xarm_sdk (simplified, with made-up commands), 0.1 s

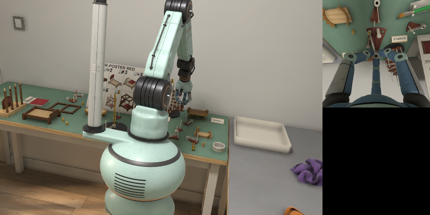R 513 -40 168, 29 0 -96, 52 84 16, 12, tips 0 -14 146, 12 7 146, -12 6 146. Base. Camera -1071 -282 795, 90 21 -39, 26 -96 8
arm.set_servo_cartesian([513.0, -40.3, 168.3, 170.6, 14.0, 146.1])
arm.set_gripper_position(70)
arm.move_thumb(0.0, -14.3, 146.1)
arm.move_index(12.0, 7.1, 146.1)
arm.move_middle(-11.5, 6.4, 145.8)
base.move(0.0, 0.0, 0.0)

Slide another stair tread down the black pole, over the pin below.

arm.set_servo_cartesian([493.2, 9.7, 183.3, 170.7, 14.5, 147.1])
arm.set_gripper_position(0)
arm.move_thumb(0.0, -2.4, 140.1)
arm.move_index(-3.0, -2.9, 137.1)
arm.move_middle(2.5, -1.5, 137.8)
